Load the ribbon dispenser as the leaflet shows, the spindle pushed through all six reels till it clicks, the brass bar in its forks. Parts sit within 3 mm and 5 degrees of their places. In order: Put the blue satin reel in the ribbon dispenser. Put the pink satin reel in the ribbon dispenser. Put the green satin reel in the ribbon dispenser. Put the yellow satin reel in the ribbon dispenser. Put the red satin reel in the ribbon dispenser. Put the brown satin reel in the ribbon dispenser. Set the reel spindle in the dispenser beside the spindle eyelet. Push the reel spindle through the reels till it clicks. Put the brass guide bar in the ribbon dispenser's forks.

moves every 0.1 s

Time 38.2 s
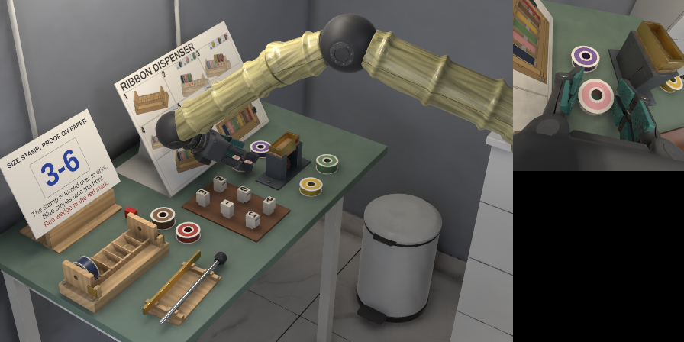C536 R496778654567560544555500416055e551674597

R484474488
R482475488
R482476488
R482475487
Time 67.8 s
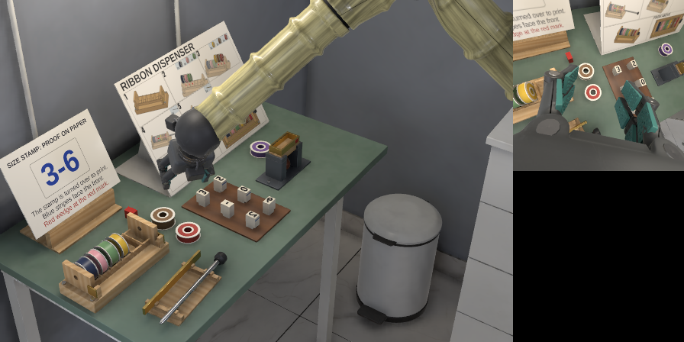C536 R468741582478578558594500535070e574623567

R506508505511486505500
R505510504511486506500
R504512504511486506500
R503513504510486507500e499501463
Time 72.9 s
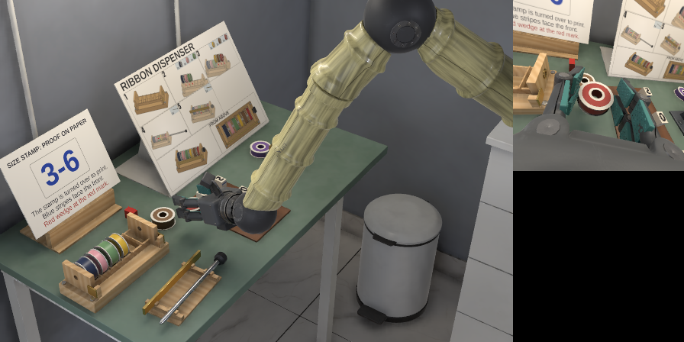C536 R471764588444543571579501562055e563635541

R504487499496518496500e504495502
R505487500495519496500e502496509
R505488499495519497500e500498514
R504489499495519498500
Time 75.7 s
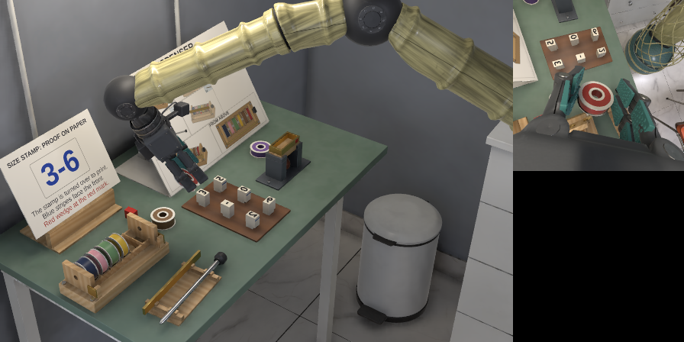C536 R470740583547586517534500406055e556648575

R494496496498518506500
R494496497499518506500
R493498497499518506500
R492498496500518506500
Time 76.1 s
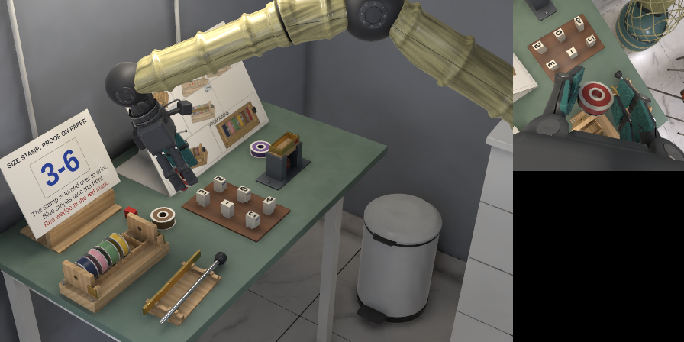C536 R467739581541591502504500400055e557647578

R493497496500517506500
R493497496500517506500
R492497496501518506500
R492498496502518506500
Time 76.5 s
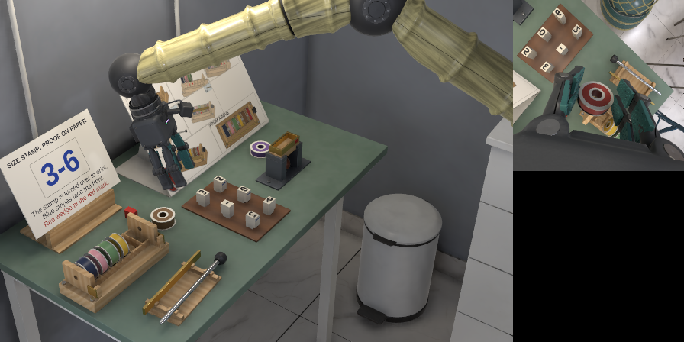C536 R463738579532594493478500403055e559645579

R492499496502518506500
R492500496502518506500
R491500496502518506500
R490500496503517506500
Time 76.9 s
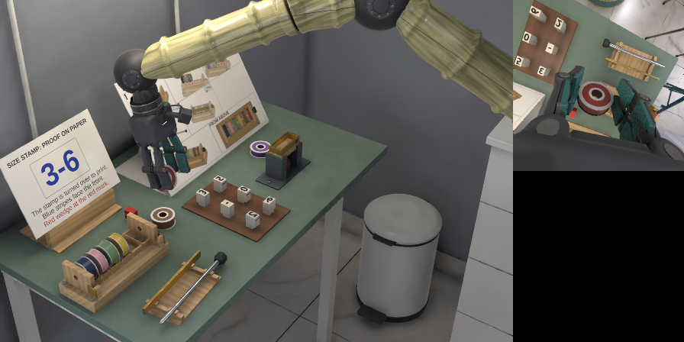C536 R460738578521597489452500412055e560642578

R491500496503517505500
R491500496503518505500
R490501497504518505500
R490502497505518505500
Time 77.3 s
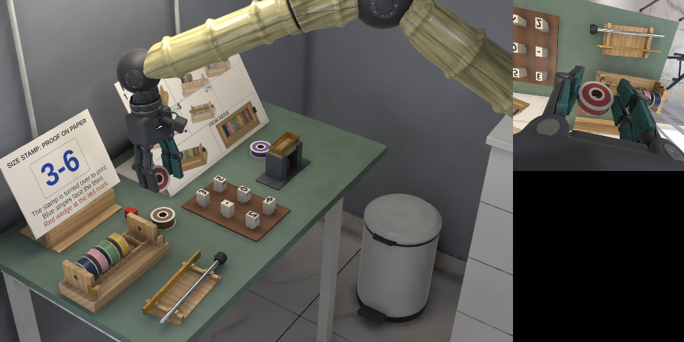C536 R455739576511599489430500429055e561640573

R491502496505517504500
R491502496505517504500
R490502497505518504500e498499484
R490504497505518503500e497502484
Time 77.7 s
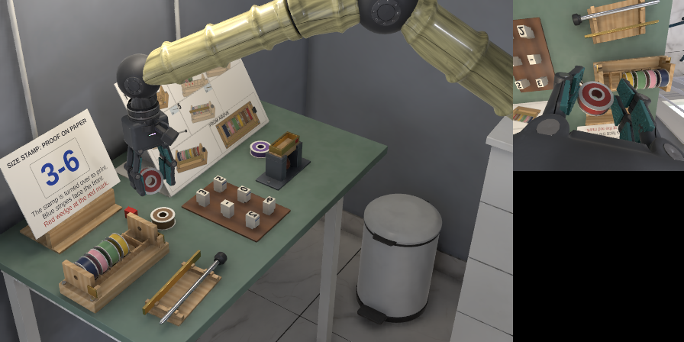C536 R451740575503600495414500450055e561639566

R490504497506518503500
R490505497506518502500
R490505496506517502500
R491507496506517502500
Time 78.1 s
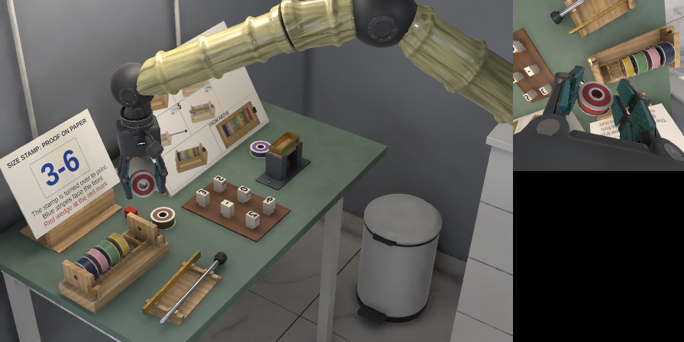C536 R446742574500600503403501474055e558642557

R491507497506518502500
R491508497506518501500
R491509497507518500500
R491509497507518500500
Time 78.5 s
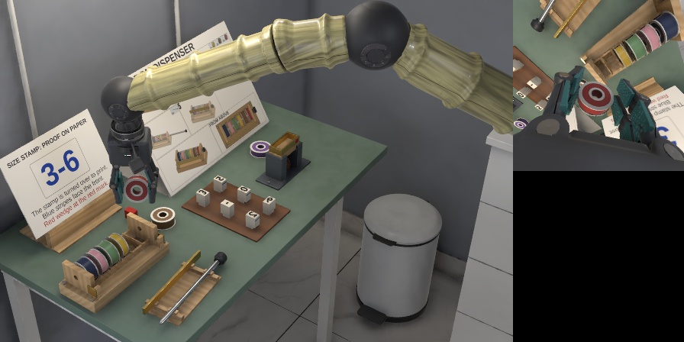C536 R442746573501599512400500502055e554648548

R492510497506518500500
R493511498506517499500
R493513498506517498500
R494515498506518498500
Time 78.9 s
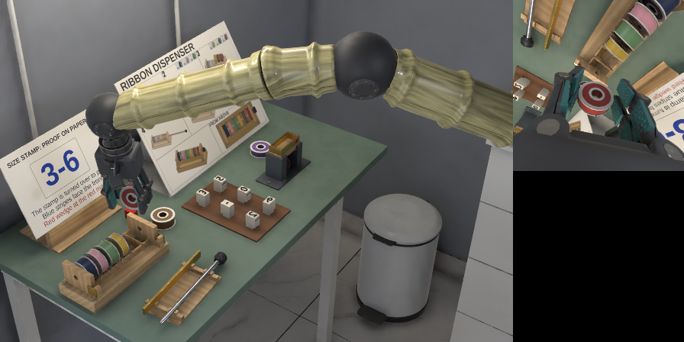C536 R439750572505598519403500525055e549659541

R495517498506518498500
R496517498506516498500
R497517499505515498500
R499514500504512498500
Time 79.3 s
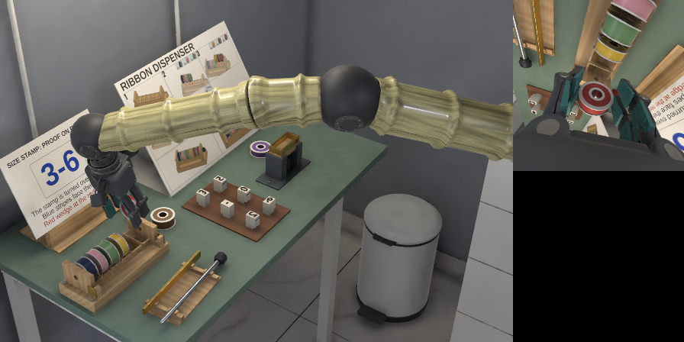C536 R437758571515595526414500552055e544673539

R500510500502508498500
R500504500501504499500
hold
hold
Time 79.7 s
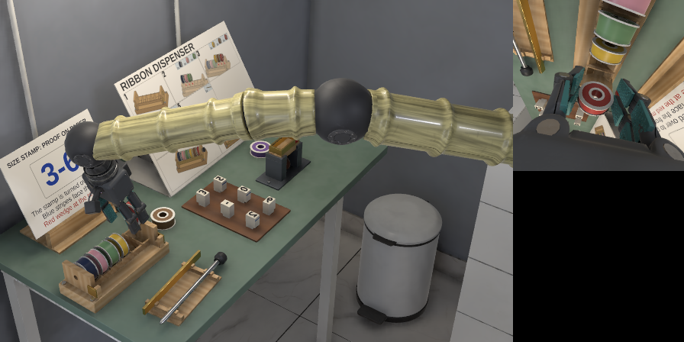C536 R437761571519595526419500558055e542679540

hold
hold
R501510501
R502519502
R501521501
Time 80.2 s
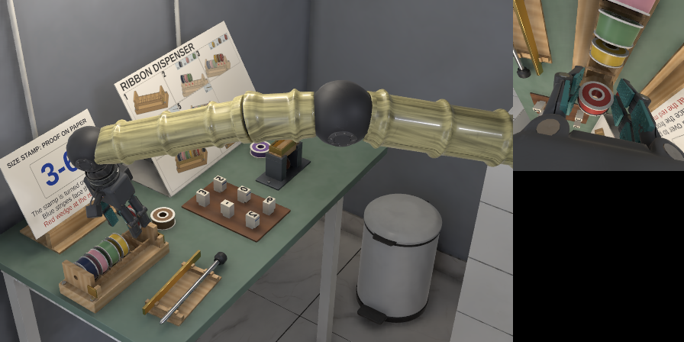C536 R437765572519595526419500558055e542680540

R501516500
R501512499
R500509499500500501500
R500509500
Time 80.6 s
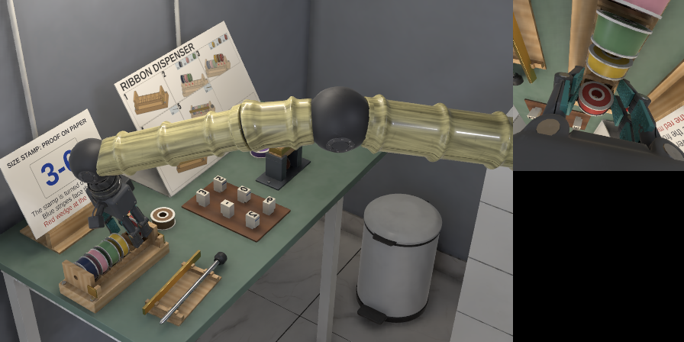C536 R437771571519595526419500558055e541683540

R500509500
R500505500
hold
hold
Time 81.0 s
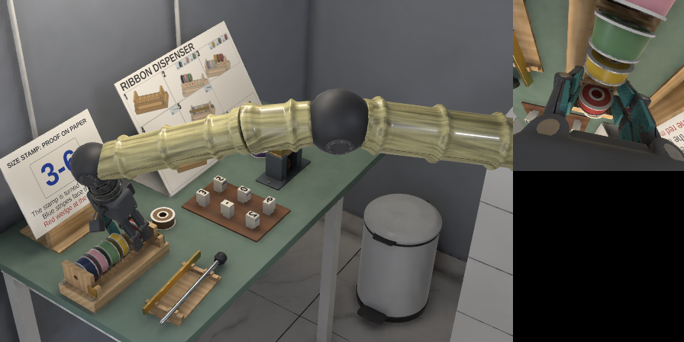C536 R437773571518595526419500558055e541684540

R500501500500500500511
hold
hold
hold
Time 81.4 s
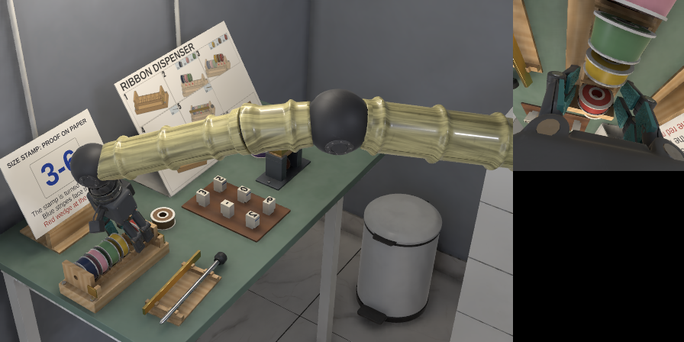C536 R437773572519595526419500558066e541684540

R501493500
R501482500
R501468500500501500504
R501457501499502501500
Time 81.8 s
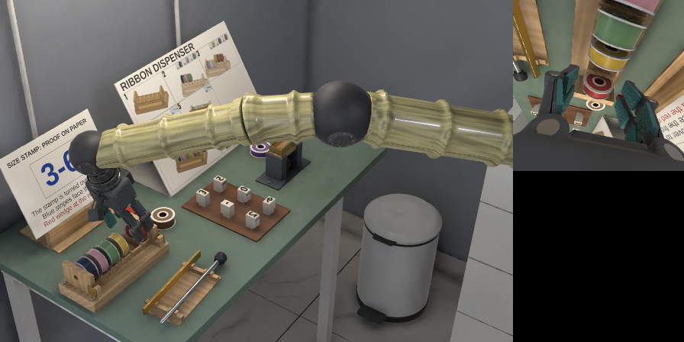C536 R437764572518595526419500559070e542680540

R503453509496504503500
R508456521492507506500
R513464531490510508500
R515472537489512509500
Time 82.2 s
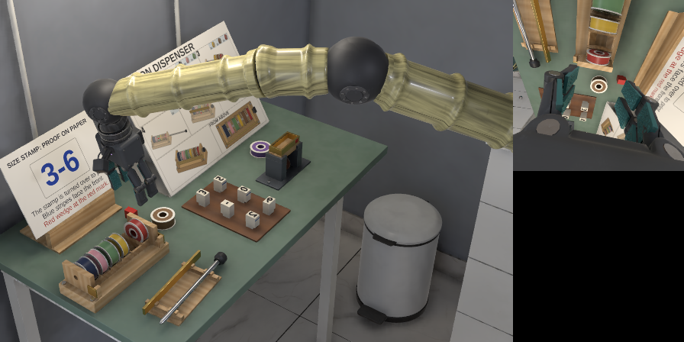C536 R441747582511599513427499568070e547662546

R515481536490512509500
R515487534491512510500
R514491532491512510500
R513494528492513510500
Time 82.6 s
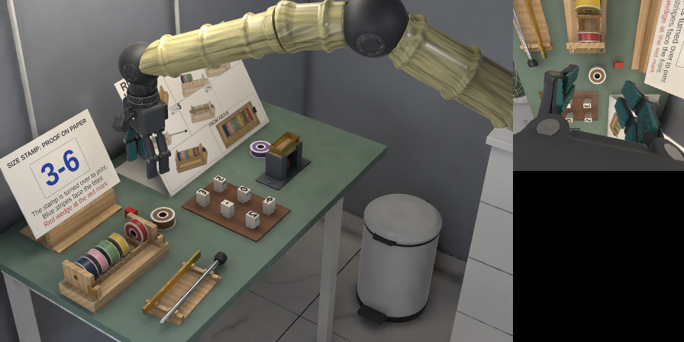C536 R448742596497600498441500580070e556646558

R512498525493513511500
R511500521493513511500
R510501518493513511500
R508502515494513512500
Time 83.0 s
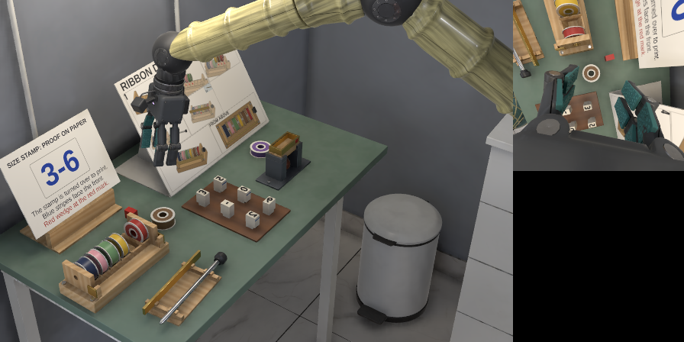C536 R452742605481598491456500590070e563635567

R507504511495513512500
R506504508496513512500
R505505506497514512500
R505507505497514512500
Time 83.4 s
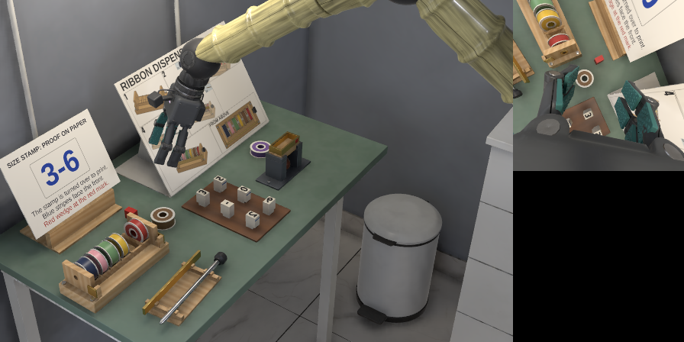C536 R454745609459591491477500597070e570628573

R504508503497513512500
R503508500498513512500
R503508498499514512500
R503509496500514512500
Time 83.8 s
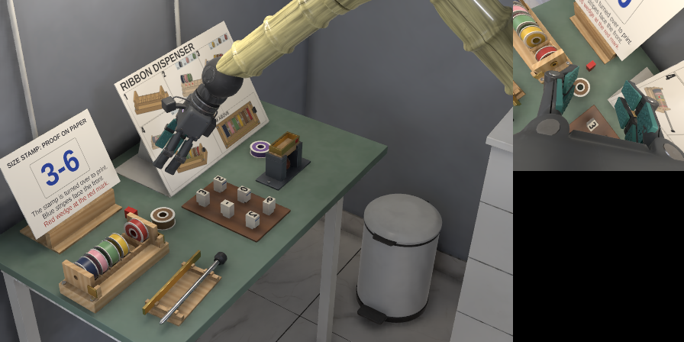C536 R456749609443582499498500600070e576624581

R502510495500513512500
R501511495501513512500
R501512494502514512500
R501512492502514512500e505519546
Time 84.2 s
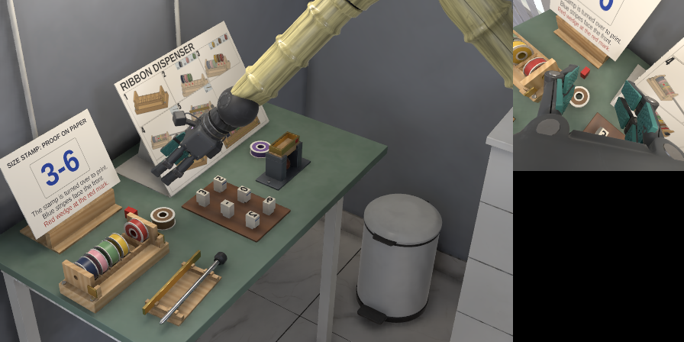C536 R456754607430570514519499598070e580626597

R500512491502514512500e499523538
R499512490503514512500e491525525
R499513491504514512500e485524512
R499515490505514512500
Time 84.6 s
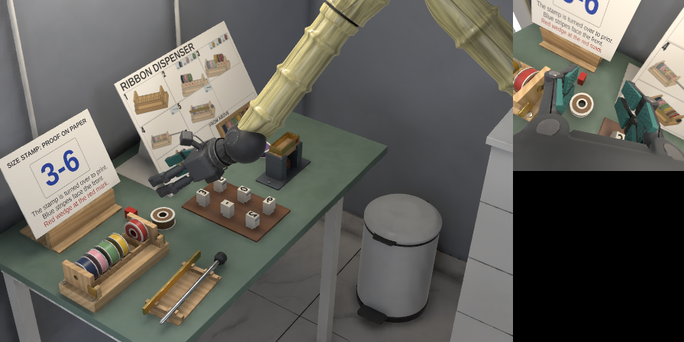C536 R456759603424556533539500592070e577635607

R499516490505514511500
R499517489506514511500
R499518490506514510500
R499518492506513509500
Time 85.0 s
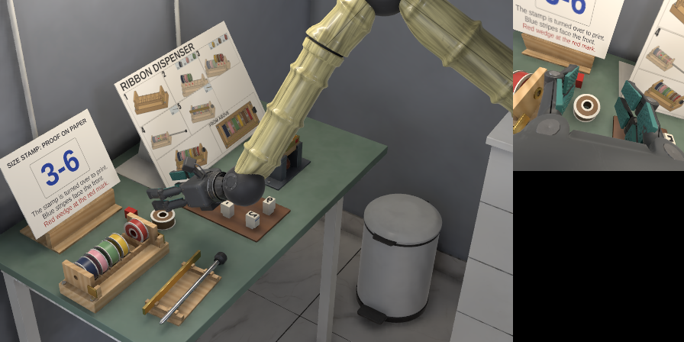C536 R455767599426541552558500582070e566645600

R498516494506511508500
R499512496505508506500
R500507497503505503500
R500502499
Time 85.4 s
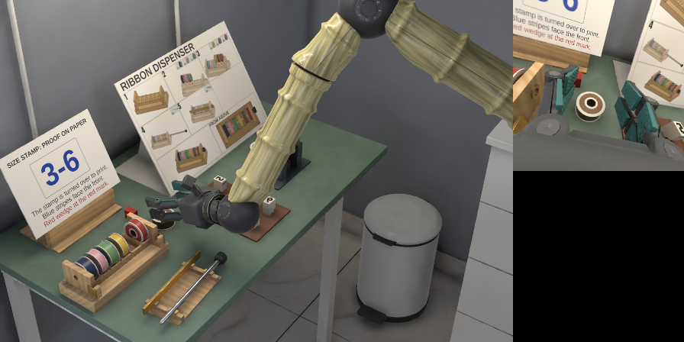C536 R455771598429533562566500576070e558653592

hold
hold
hold
R499508500
R498516501500500501500
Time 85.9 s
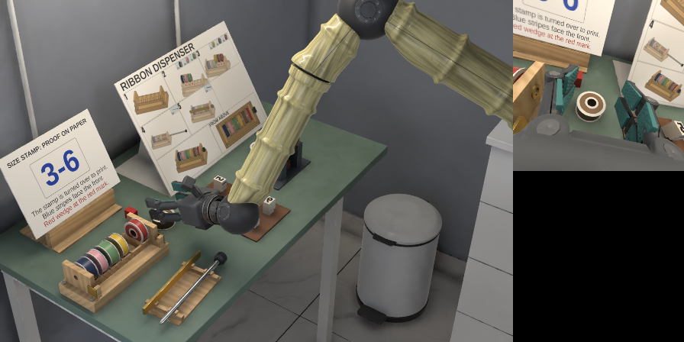C536 R455772597429533562566500575070e557654591

R497520502e491515496
R497518502
R499515501
R499512501
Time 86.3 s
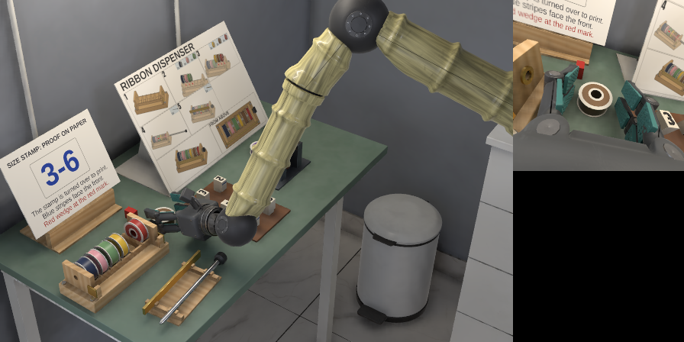C536 R454780598429532562566500575070e554661590

R499508501
hold
R500499498
R500499498500500500482
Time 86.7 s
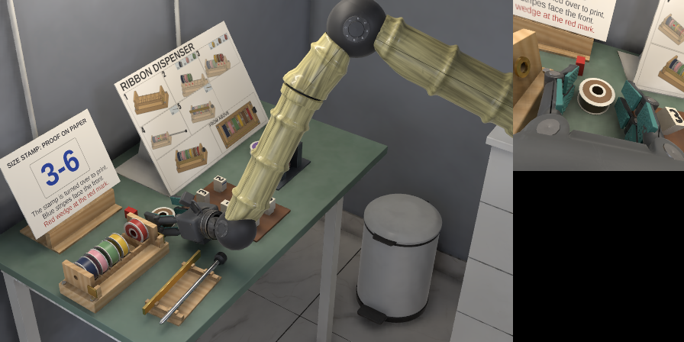C536 R453782598429532562566500575070e553662590

hold
hold
hold
hold
R500500500500500500496
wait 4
R501500501
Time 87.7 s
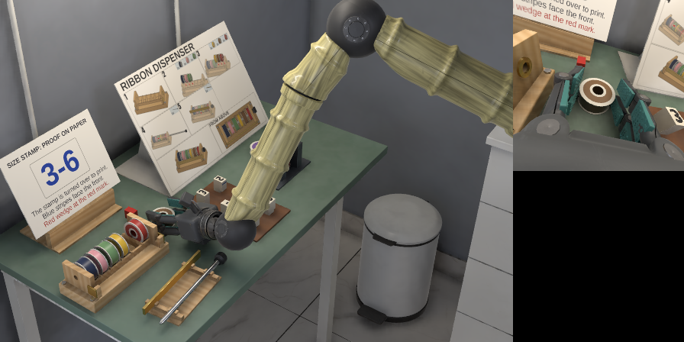C536 R453782598429532562566500575055e553662590

hold
hold
R500500500
R500500501
R500498501
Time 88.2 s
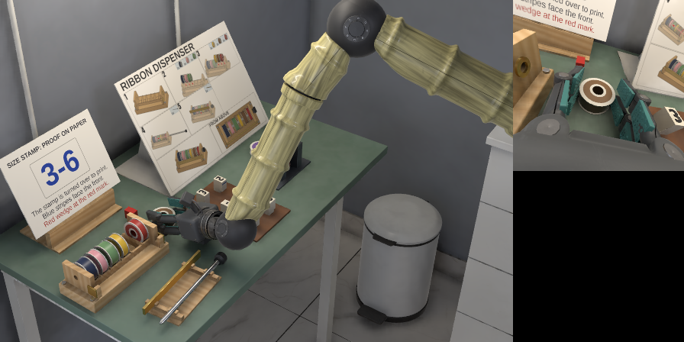C536 R454782599429532562566500575055e553662590

R500488500
R500474498500499499500
R500459498498497497500e520465507
R499450498495494494500e529457513
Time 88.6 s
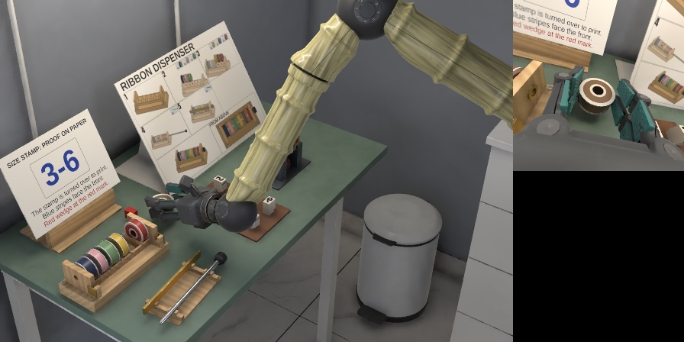C536 R453770598428536559563500577055e558654592

R497448497493491490500e536454519
R496453496492490488500e536458519
R494458495491489487500e533464514
R493464494492488487500e528469506
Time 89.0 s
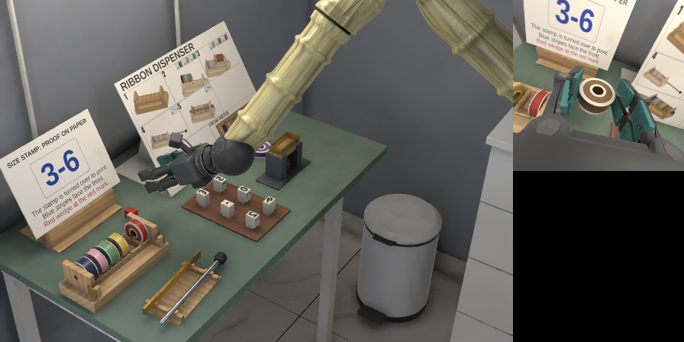C536 R451750597428555543551499586055e572636599

R492469494493488487500e522473497
R493474494493488487500e516477489
R493479494494489488500e511482489
R494482493496490489500e507493502
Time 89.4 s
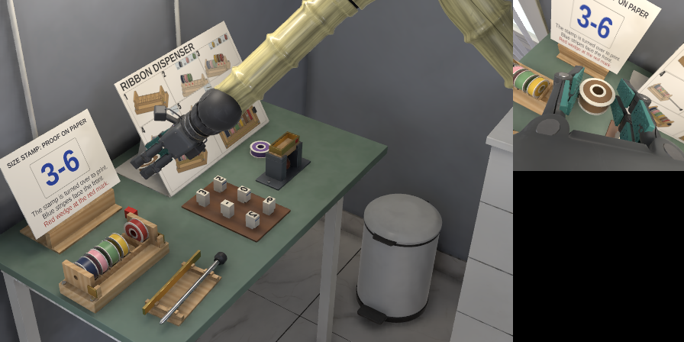C536 R448740594434571525535500594055e580626596

R494485492497490490500e506510530
R493487491497489489500e505525550
R493488492496488488500
R492489490497487487500
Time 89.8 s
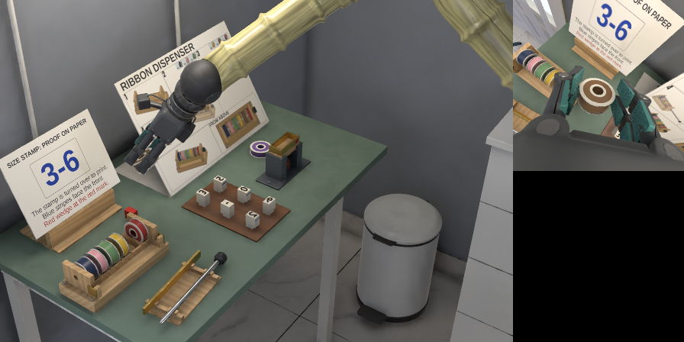C536 R445735591442581513522500598055e582634612

R493490489498486486500
R494492489498487486500
R493494490499487486500
R493497489500486487500
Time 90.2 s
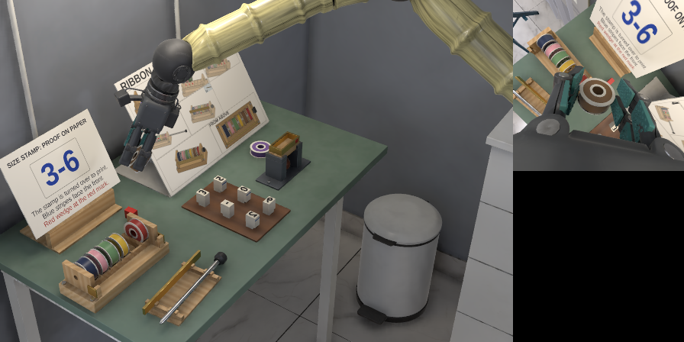C536 R442731586462592500499500600055e577646619

R493498487501486487500
R494499487502486487500
R493501486502486488500
R493504486502485488500
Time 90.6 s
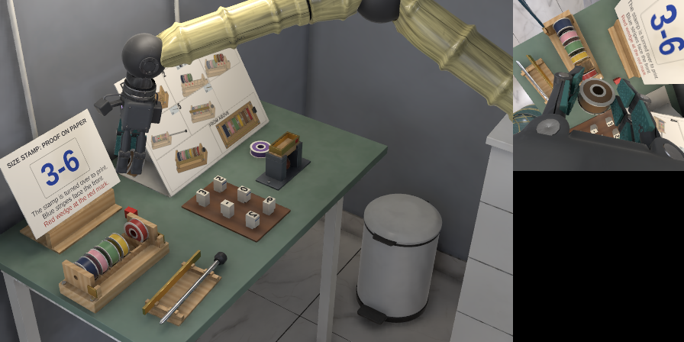C536 R439731580480598496478500597055e567655612

R494506487503486488500
R495508486505486488500
R495509486505485489500
R495511486506485489500
